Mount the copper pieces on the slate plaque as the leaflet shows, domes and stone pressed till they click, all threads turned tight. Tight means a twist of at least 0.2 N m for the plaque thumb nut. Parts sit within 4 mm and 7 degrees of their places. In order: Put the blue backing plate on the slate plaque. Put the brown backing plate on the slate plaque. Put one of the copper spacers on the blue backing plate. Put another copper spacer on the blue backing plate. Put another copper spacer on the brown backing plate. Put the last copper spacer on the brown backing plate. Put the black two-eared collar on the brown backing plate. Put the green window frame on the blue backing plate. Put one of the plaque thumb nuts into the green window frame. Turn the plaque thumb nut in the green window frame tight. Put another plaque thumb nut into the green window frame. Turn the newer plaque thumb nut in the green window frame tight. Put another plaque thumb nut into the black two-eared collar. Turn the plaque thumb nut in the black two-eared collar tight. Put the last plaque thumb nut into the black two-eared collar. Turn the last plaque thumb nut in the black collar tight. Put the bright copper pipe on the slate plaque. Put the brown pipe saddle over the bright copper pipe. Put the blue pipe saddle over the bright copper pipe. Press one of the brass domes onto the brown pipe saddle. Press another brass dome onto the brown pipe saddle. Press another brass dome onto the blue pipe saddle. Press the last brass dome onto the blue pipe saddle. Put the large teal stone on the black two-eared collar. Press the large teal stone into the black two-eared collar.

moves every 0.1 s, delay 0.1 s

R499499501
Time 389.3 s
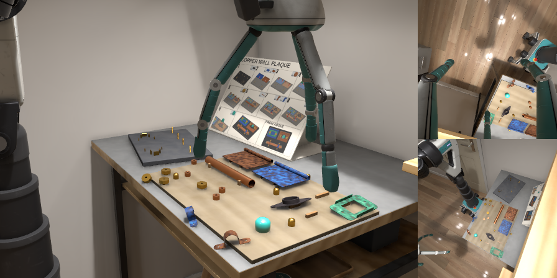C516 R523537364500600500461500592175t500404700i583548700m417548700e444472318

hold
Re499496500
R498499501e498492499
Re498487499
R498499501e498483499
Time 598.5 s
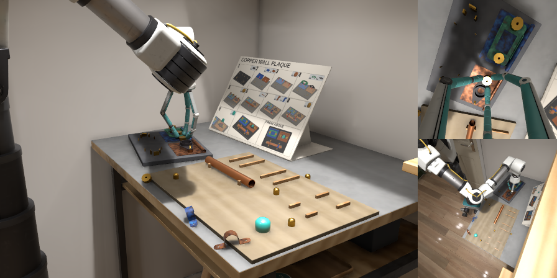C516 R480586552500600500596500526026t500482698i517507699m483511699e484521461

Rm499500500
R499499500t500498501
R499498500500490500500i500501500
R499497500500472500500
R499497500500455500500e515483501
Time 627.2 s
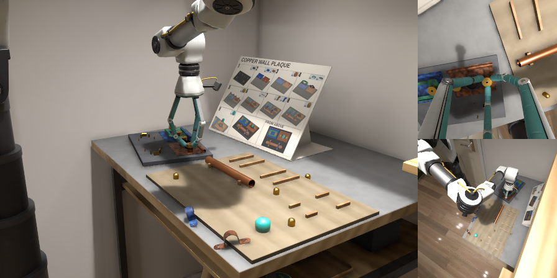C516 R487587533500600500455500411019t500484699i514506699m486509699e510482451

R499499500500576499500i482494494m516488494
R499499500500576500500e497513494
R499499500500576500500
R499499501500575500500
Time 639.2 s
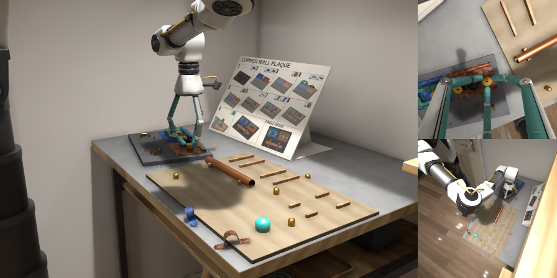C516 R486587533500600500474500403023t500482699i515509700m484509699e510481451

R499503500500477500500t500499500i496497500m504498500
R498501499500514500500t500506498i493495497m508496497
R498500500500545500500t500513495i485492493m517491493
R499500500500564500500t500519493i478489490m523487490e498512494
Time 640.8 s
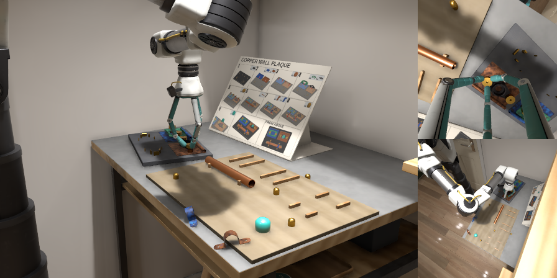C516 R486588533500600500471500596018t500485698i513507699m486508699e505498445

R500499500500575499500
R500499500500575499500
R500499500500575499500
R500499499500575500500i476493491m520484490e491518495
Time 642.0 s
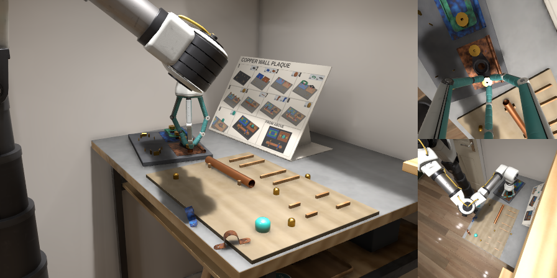C516 R486588533500600500573500432018t500483699i513508699m490512698e493519442

Rt500501500i502498500m496498501
Rt500501500i501500500m494498501
R499498500499503499500t500499500i501501500m494498501
Rt500498500i501502500m497500500
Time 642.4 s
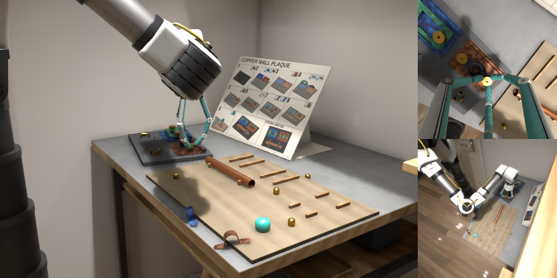C516 R486588533500600501555501417022t500482699i516506699m486511699e491520441

Ri502502500m498501500
Rt500498500
hold
R499497501500488500500
R498494501500466500500t500498500
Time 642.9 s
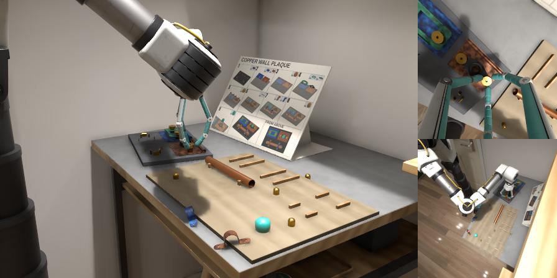C516 R487587533500600500555500416026t500481699i518508699m484512699e491520442

R498493501500446500500
R498495500500435500500i501501500m499500500e519477499
R499499499500432500500i501502500m498500500e518477499
R499502499500431500500
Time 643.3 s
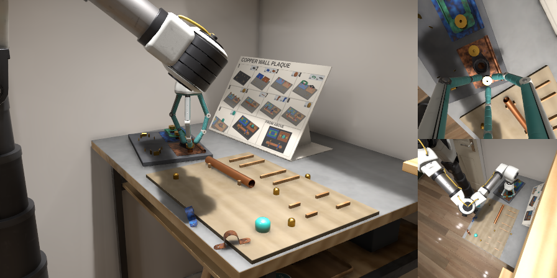C516 R486586533501600500593499463028t500479699i518508699m483512699e496514442

R499504499500443501500t500499501i500502500m498499500
R499505499500464501500
hold
R498502500500495500500
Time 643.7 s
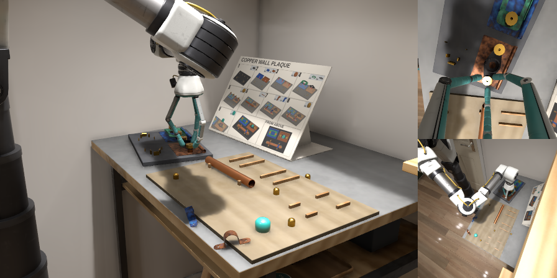C516 R487588533500600500598500522031t500478700i519510699m481511699e499510442

hold
hold
hold
Rt500503500i498499500m502499500
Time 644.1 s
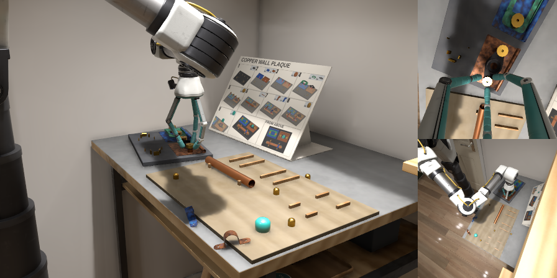C516 R486588533500600500597500524031t500478700i519510699m481511699e499510442

Rt500509500i493496500m507496500
Rt500503499i497498499m503498499
Rt500510497i487493496m513492496
Rt500517493i478488491m521488491
Rt500521492i474485488m525485489
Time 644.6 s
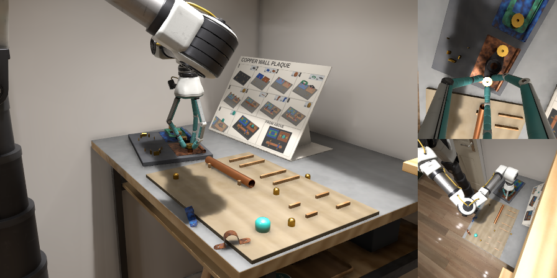C516 R486588533500600500597500524020t500483699i514508699m486508699e499510442

Ri474485488
R499498500i474484488m524485489
R499498500500501500500t500520492m525484488
R499498500500506500500t500521492i474483487
R499498500500511500500i473482487m525483488
R499498500500515500500t500522492m526482487
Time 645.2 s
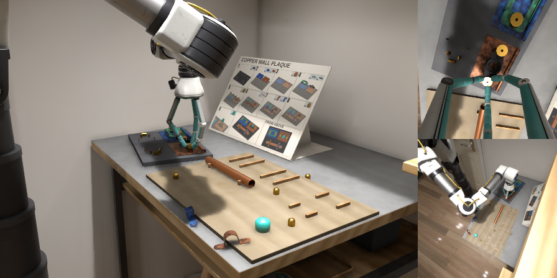C516 R486588533500600500598500519018t500484698i514508699m488509698e498511442

R499498500500517500500i471483486
R499498501500518499500
R499498501500518499500m523480488e499502500
R499498501500518500500i469486486m522479488
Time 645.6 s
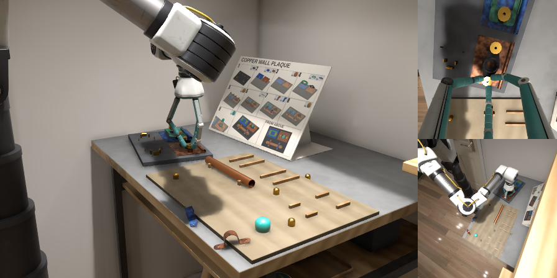C516 R486588533500600500600500499018t500484698i515506699m490510698e497512442

R499498501500517500500m521478488
R499498501500518500500
R499498502500517500500i467489486m520477488
R500498502500514500500m522482488
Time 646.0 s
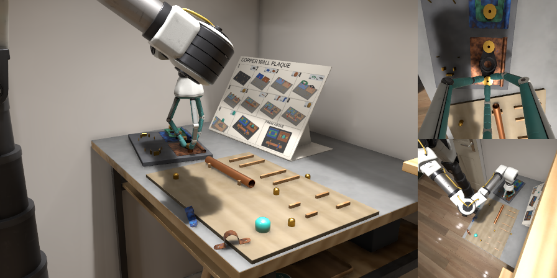C516 R486588533500600500598500479018t500485698i517504699m489507698e496514442

R500498502501511499500
R500498502501508499500i465491486m522481488
R500498501501507499500
R500498502500507500500
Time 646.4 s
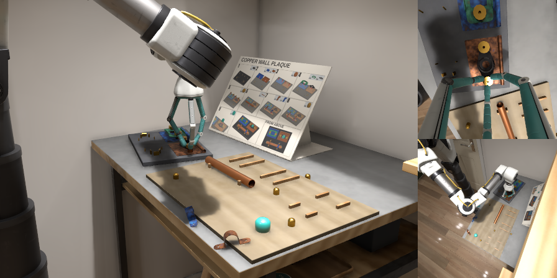C516 R486588533500600500595500470018t500485698i517505699m489506698e496515442

R500498502500507500500
R499499500500498500500t501521492i465492485
hold
hold
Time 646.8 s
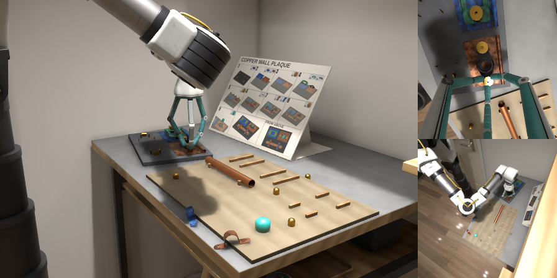C516 R486588533500600500595500467018t500485698i517505699m489507698e495515442

Rt501520493i464492485
hold
Rt501512496i478493493m513488494
R499498500t500502499i496499499m502498499
Rt500499500i501500500m499500500
